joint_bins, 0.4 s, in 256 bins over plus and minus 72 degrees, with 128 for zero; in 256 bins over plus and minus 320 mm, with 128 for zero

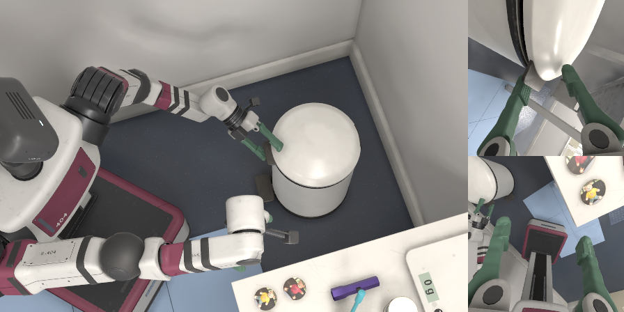R joints 109 -5 11 -155 110 -148, 491 96 837, 2 1 -100, 0 -100 -1, 100. L joints -15 27 55 -38 29 -5, 351 430 380, 85 -11 -51, 51 43 75, 49. Torso joints 439. Camera 689 -176 2313, -20 26 -94, 87 48 -5

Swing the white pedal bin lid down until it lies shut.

128 128 128 128 128 128 255 130 127 124 130 130 124 123 128
